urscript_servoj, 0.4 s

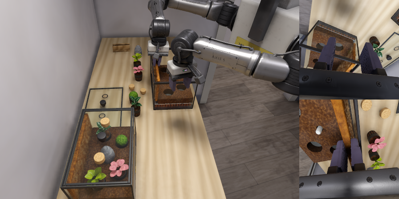R joints 105 46 -102 110 95 -86 1, 505 -220 188, 6 -4 -100, 87 -48 7, 11. L joints 105 16 -96 81 105 -91 -40, 566 30 246, 0 0 -100, 97 -25 0, 48. Torso joints 240. Base. Camera 976 468 739, -38 -61 -70, -85 53 0
servoj([1.8246, 0.8104, -1.7814, 1.9116, 1.6519, -1.4925, 0.0195]) # right
rq_move(225) # right
servoj([1.8304, 0.2827, -1.6768, 1.4116, 1.8252, -1.5797, -0.7032]) # left
rq_move(125) # left
set_torso([0.240])
set_base([0.000, 0.000, 0.0000])

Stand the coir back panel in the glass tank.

servoj([1.7952, 0.8113, -1.7907, 1.9191, 1.6213, -1.4699, 0.0293]) # right
rq_move(255) # right
